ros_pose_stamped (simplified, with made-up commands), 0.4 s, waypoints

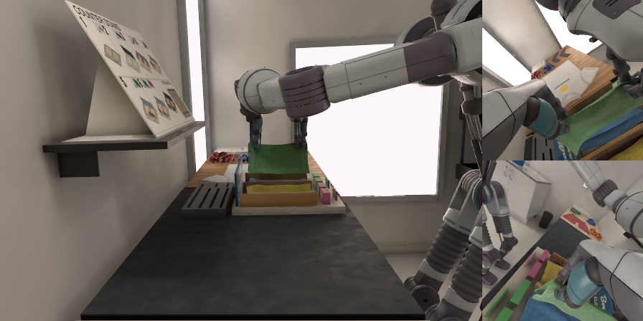R 472 -296 219, 0 1 -100, 0 100 1, 1, tips 22 36 153, 31 57 153, 7 57 153. L 647 -313 217, 1 0 -100, 1 100 0, 0, tips 22 -45 154, 30 -66 156, 6 -65 155. Base. Camera 597 1208 434, 7 -98 -18, -100 -7 -4
right_pose: {position: {x: 0.4716, y: -0.2957, z: 0.2188}, orientation: {x: 0.002, y: 1.000, z: 0.006, w: 0.001}}
right_gripper: {position: 0.0007}
right_thumb: {thumb_x: 0.0221, thumb_y: 0.0359, thumb_z: 0.1527}
right_index: {index_x: 0.0307, index_y: 0.0571, index_z: 0.1531}
right_middle: {middle_x: 0.0067, middle_y: 0.0569, middle_z: 0.1527}
left_pose: {position: {x: 0.6467, y: -0.3133, z: 0.2172}, orientation: {x: 0.006, y: 1.000, z: -0.002, w: 0.007}}
left_gripper: {position: 0.0004}
left_thumb: {thumb_x: 0.0218, thumb_y: -0.0448, thumb_z: 0.1544}
left_index: {index_x: 0.0304, index_y: -0.0659, index_z: 0.1559}
left_middle: {middle_x: 0.0058, middle_y: -0.0653, middle_z: 0.1547}
base: {forward: 0.0000, left: 0.0000, turn_left: 0.000}

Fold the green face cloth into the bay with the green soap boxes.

right_pose: {position: {x: 0.4719, y: -0.2872, z: 0.2006}, orientation: {x: 0.002, y: 1.000, z: 0.006, w: 0.001}}
right_gripper: {position: 0.0000}
right_thumb: {thumb_x: 0.0230, thumb_y: 0.0522, thumb_z: 0.1483}
right_index: {index_x: 0.0293, index_y: 0.0484, index_z: 0.1492}
right_middle: {middle_x: 0.0068, middle_y: 0.0546, middle_z: 0.1516}
left_pose: {position: {x: 0.6479, y: -0.3056, z: 0.1984}, orientation: {x: 0.006, y: 1.000, z: -0.002, w: 0.007}}
left_gripper: {position: 0.0000}
left_thumb: {thumb_x: 0.0233, thumb_y: -0.0671, thumb_z: 0.1467}
left_index: {index_x: 0.0290, index_y: -0.0488, index_z: 0.1491}
left_middle: {middle_x: 0.0063, middle_y: -0.0595, middle_z: 0.1520}
